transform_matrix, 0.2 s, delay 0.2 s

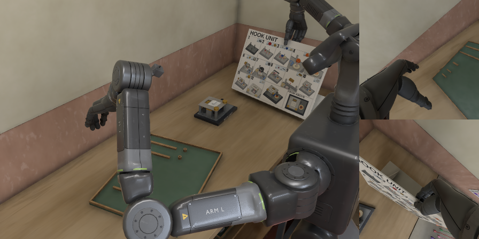R 417 -618 301, 4 49 -87, -7 -87 -49, 0, tips 16 40 124, 21 52 125, 4 52 124, -12 52 120, -27 49 109. L 480 331 326, 0 0 -100, -100 0 0, 96, tips 15 12 123, 21 -106 124, 4 -106 125, -13 -107 122, -28 -104 102. Base. Camera -123 792 845, 53 -65 -55, -78 -63 -1
right matrix: 0.997 -0.070 0.042 0.417 -0.082 -0.868 0.490 -0.618 0.002 -0.492 -0.871 0.301; gripper: 0.000; thumb: 0.016 0.040 0.124; index: 0.021 0.052 0.125; middle: 0.004 0.052 0.124; ring: -0.012 0.052 0.120; little: -0.027 0.049 0.109
left matrix: -0.001 -1.000 -0.001 0.480 -1.000 0.001 0.000 0.331 0.000 0.001 -1.000 0.326; gripper: 0.096; thumb: 0.015 0.012 0.123; index: 0.021 -0.106 0.124; middle: 0.004 -0.106 0.125; ring: -0.013 -0.107 0.122; little: -0.028 -0.104 0.102
base: 0.000 0.000 0.000

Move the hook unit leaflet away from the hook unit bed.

right matrix: 0.998 0.057 -0.030 0.402 0.064 -0.864 0.499 -0.623 0.002 -0.499 -0.866 0.306; thumb: 0.018 0.069 0.109; index: 0.020 0.034 0.116; middle: 0.005 0.045 0.121; ring: -0.012 0.050 0.120; little: -0.026 0.048 0.109
